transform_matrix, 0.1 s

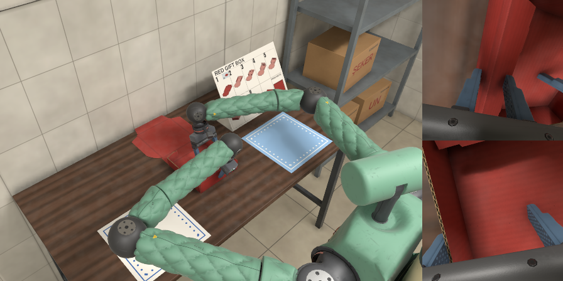R 804 -56 18, -32 -1 -95, 3 100 -2, 92. L 678 10 52, 32 -1 -95, 95 -4 32, 31. Base. Camera -81 777 1214, 53 -51 -68, -70 -72 0
right matrix: -0.948 0.032 -0.316 0.804 0.036 0.999 -0.006 -0.056 0.316 -0.017 -0.949 0.018; gripper: 0.092
left matrix: 0.039 0.946 0.322 0.678 0.999 -0.038 -0.010 0.010 0.003 0.322 -0.947 0.052; gripper: 0.031
base: 0.000 0.000 0.000

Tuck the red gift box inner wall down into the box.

right matrix: -0.948 0.042 -0.315 0.804 0.057 0.998 -0.038 -0.055 0.313 -0.053 -0.948 0.005; gripper: 0.093
left matrix: 0.039 0.974 0.221 0.675 0.999 -0.040 -0.003 0.011 0.006 0.221 -0.975 0.040; gripper: 0.026
